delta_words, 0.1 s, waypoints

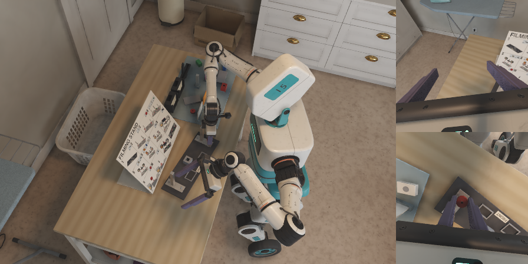R 88 1722 1116, 0 100 0, 2 0 -100, 29. L -39 1391 666, -74 66 -15, -19 0 98, 128. Base. Camera 1780, 1 83 56, 100 -2 0

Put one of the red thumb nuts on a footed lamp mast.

R down 2 close 28 L right 1 near 1 B499500500
